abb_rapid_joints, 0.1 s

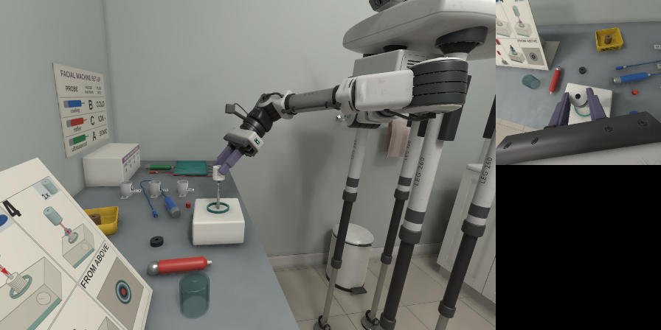R joints -75 100 94 135 131 76 -89, 722 100 187, 66 24 -71, 35 -94 0, 30. Torso joints 665. Base. Camera 791 715 367, -22 -94 -26, -98 21 5
MoveAbsJ [-75.2,99.8,93.8,135.4,131.0,76.1,-89.4], vmax, fine, tool0;
g_MoveTo 30.0;
Set_torso [665.2];
Set_base [0.0,0.0,0.0];

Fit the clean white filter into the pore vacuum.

MoveAbsJ [-75.1,99.6,94.1,135.4,131.4,76.1,-89.5], vmax, fine, tool0;
g_MoveTo 0.1;
Set_base [0.0,0.1,0.0];
